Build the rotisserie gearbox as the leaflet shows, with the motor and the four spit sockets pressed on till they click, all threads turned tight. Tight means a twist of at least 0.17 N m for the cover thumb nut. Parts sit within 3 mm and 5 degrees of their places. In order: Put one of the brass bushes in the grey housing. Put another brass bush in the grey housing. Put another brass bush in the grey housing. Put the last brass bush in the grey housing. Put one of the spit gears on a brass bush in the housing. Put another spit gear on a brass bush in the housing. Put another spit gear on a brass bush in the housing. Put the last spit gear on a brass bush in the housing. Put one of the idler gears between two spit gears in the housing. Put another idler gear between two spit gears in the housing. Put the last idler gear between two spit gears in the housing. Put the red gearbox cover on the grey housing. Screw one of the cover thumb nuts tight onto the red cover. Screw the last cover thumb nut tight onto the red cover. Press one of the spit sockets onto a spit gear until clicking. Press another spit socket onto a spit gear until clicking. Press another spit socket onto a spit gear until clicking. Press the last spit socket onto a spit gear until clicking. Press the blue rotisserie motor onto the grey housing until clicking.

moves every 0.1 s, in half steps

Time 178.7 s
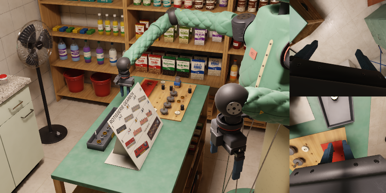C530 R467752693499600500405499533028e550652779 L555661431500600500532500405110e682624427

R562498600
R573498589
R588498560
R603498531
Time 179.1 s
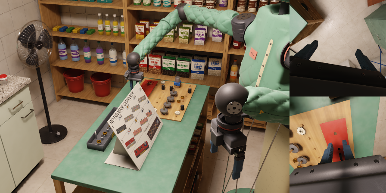C530 R484752712499600500405499533028e567649792 L555660431500600500532500405110e681624427

R610498489
R603498456
R594498430e491502495
R585498419e473502486
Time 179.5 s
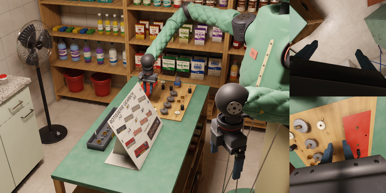C530 R505752702499600500405499533028e574647796 L555660431500600500532500405110e681624427

R580498415e465510479
R579502417
R578508421
R573514426498502499500
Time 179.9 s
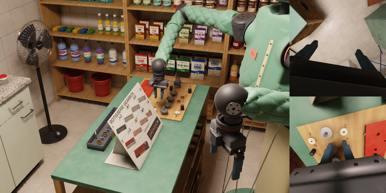C530 R519753687499600501406499533028e568650793 L555661431500600500532500405110e681624427

R555520448
R533524468
R514516488
hold
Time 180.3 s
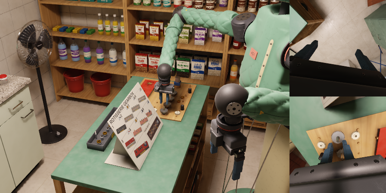C530 R527758678500600500406500534028e563653789 L555661431500600500532500405110e681624427

R501498502
hold
R501500502
R501514502
R499530502
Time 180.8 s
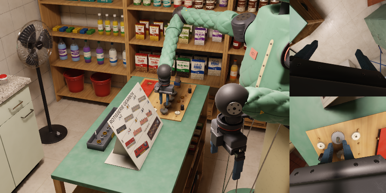C530 R527760678500600500406500534028e563654789 L555661431500600500532500405110e681624427

R499540502
R501544502
R502536501e478512483
R501524502
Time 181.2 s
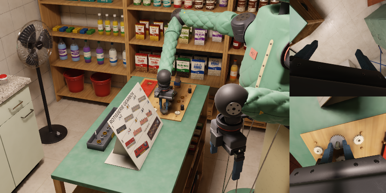C530 R526768678500600500406500534028e561656787 L555661431500600500532500405110e681624427

R501510502
hold
R504498501
R502498501500500500472
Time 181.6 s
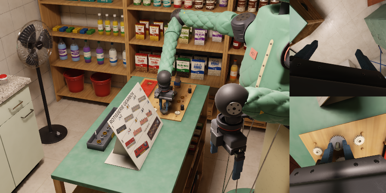C530 R526769678500600500406500534028e560657786 L555661431500600500532500405110e681624427

hold
hold
hold
hold
hold
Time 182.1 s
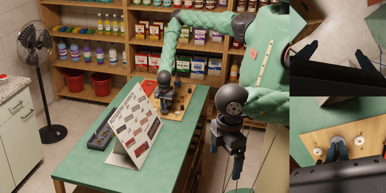C530 R526769678500600500406500534011e560657786 L555661431500600500532500405110e681624427

R503474503
R501450504
R486426519
R466418538
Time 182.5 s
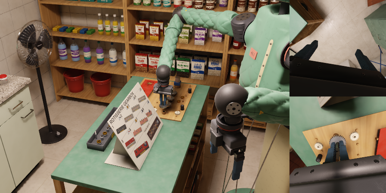C530 R525761680500600500406500534011e563654789 L555661431500600500532500405110e681624427

R449434560
R434458574
R425478584
R421488583
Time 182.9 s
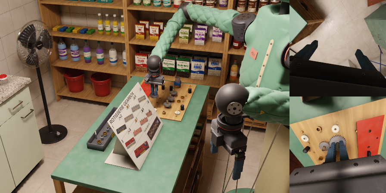C530 R510751696500600500406500534011e572648795 L556661431500600500532500405110e681624427

R419494580
R415496575
R408496562e473498486
R402496541
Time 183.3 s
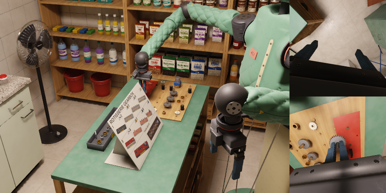C530 R495751708500600500406501534011e573647795 L555661431500600500532500405110e681624427

R395496508
R404498473502498501500
R414496439
R429496416
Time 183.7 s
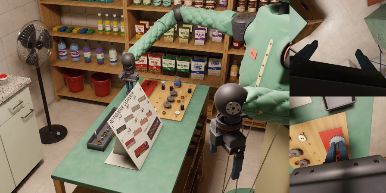C530 R472750703501600500406500533011e560650787 L555661431501600500532500405110e681624427

R444496402e407516426
R456496397
R459494394
R462494392
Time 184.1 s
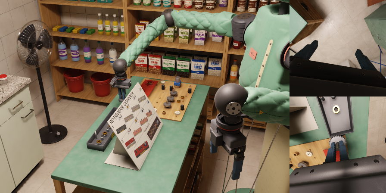C530 R463751684500600501406500533011e543653773 L555661431500600500532500405110e681624427

R460496392
R460496396e423516408
R459496394e426514405
R460496396e433514404
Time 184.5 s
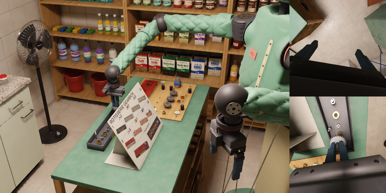C530 R453750659500600501406500533011e529655757 L555661431500600500532500405110e681624427

R462498397e438518402
R461496394e438518394
R462496399499498502500e443514393
R460496398e448518390
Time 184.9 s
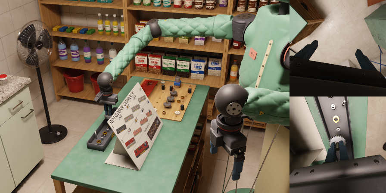C530 R446750640500600501405500532011e518657738 L555661431500600500532500405110e682624427

R458498396e450520382
R461500401
R462506403
R466512410
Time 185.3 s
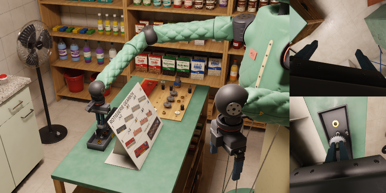C530 R437751618500600500405500532011e509660717 L555661431500600500532500405110e682624427

R476520434
R486522462
R495514488
hold
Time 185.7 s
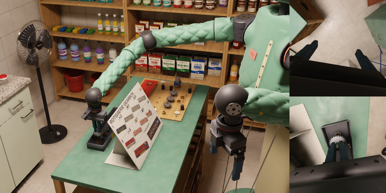C530 R433756608500600500405500532011e507664706 L555661431500600500532500405110e682624427

hold
hold
R499516502
R500534500
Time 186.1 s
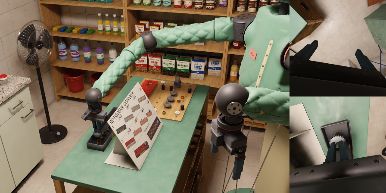C530 R433758608500600500405500532011e507664706 L556661431500600500532500405110e682624427

R501540502
R501532502
R501524502
R503516503
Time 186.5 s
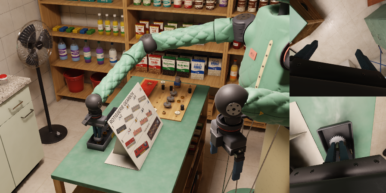C530 R433765608500600500405500532011e507668704 L555661431500600500532500405110e682624427

hold
hold
hold
hold
R501504502
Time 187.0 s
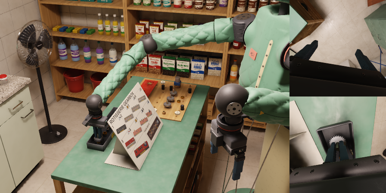C530 R433766608500600500405500532011e507669704 L555661431500600500532500405110e682624427

R501510502
R501512502
R501510502500500500513
hold
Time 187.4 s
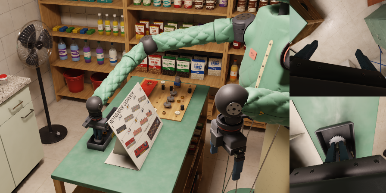C530 R433768608500600500405500532011e508670703 L555661431500600500532500405110e682624427

hold
hold
R501494502
R501472502
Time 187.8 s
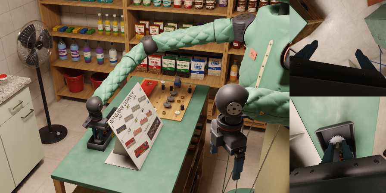C530 R433769608500600501405500532024e508670703 L555661431500600500532500405110e682624427

R502448507498500499504
R512428531
R522428557500500500500
R532440589
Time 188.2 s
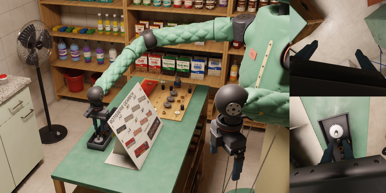C530 R435757613500600500405500532028e508664712 L555661431500600500532500405110e682624427

R539464606e521476582
R541484613
R541492613
R541498613
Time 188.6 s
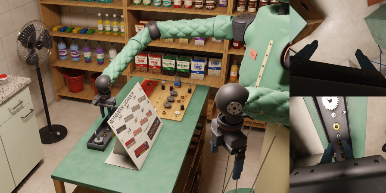C530 R444752638499600500405499532028e515659733 L555661431500600500532500405110e682624427

R541498615
R542498611
R544498616
R545498614e548488571
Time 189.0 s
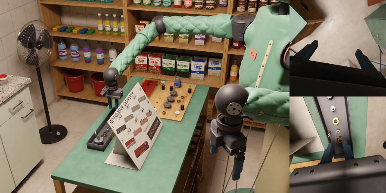C530 R452752661499600500405500532028e527657753 L555661431500600500532500405110e682624427

R546498610
R551498607
R561500604501502498500
R570498594
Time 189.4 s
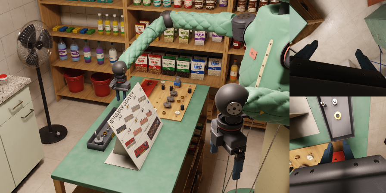C530 R463752682500600500405500533028e541654770 L555661431500600500532500405110e682624427

R582498588
R593498574
R603498560
R609498541
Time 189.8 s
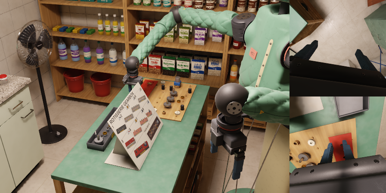C530 R483752696500600500406500533028e557651785 L555660431500600500532500405110e682624427

R615500528
R617498512
R619498500
R619500494
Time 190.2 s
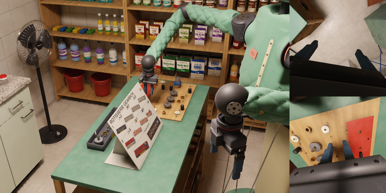C530 R504752699500600500405500533028e571648794 L555660431500600500532500405110e681624427

R617504494
R615508493
R606514494
R580522497
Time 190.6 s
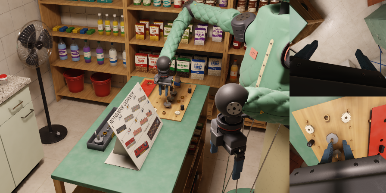C530 R527754697500600501405500533028e580647799 L555661431500600500532500405110e681623427

R551524499
R521516498
hold
R501500502
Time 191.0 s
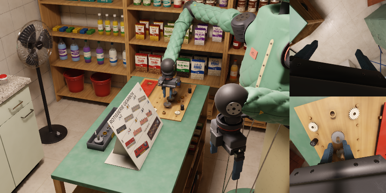C530 R533758697500600500406500533028e581647799 L555661431500600500532500405110e681623427

hold
hold
hold
R502514501499502502500
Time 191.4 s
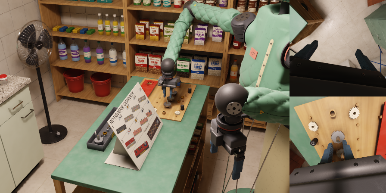C530 R533758697500600500406500533028e582647799 L555661431500600500532500405110e681623427

R500530500
R500542500
R499542502e469514484
R502536501e471510485
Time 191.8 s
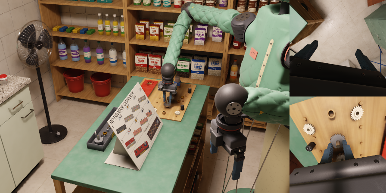C530 R533767697500600500406500534028e578649798 L555661431500600500532500405110e681623427

R501522502500500500500
R506510502
R504502501
hold
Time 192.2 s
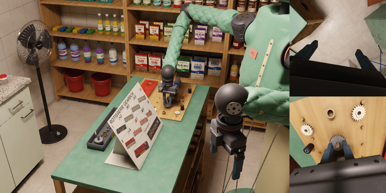C530 R533769697500600500406500534028e576650797 L555661431500600500532500405110e681624427

R502498501500500500472
hold
hold
hold
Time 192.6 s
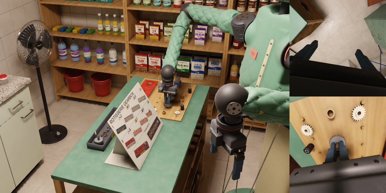C530 R533769697500600500406500534011e576650797 L555661431500600500532500405110e681623427

hold
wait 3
R502474501
R498448501
R476424503
